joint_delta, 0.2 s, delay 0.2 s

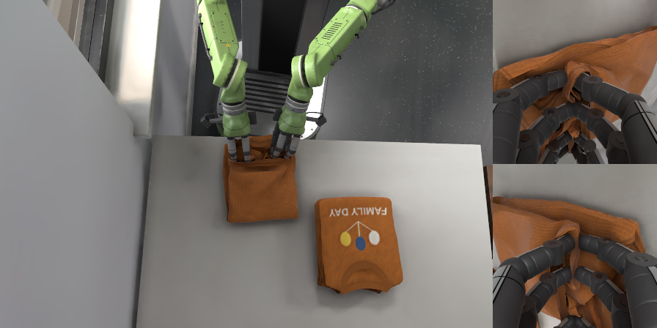R joints -23 -24 18 101 158 67 -8, 463 -47 25, 59 19 -79, -77 -18 -62, 0, tips 19 -5 147, 18 10 146, -18 6 147, -18 -10 148. L joints -29 -25 10 110 147 66 22, 439 59 29, 64 -11 -76, 77 18 62, 0, tips 19 2 146, 18 -14 146, -18 -6 148, -18 4 148. Torso joints 749. Base. Camera 779 22 1203, -24 -4 -97, -17 99 0

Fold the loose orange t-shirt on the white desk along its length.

R496488498509498495507500t500524485i500467480m500464476r500537476 L489493498504493497515500t500477485i500534481m500536475r500464474 B500500500
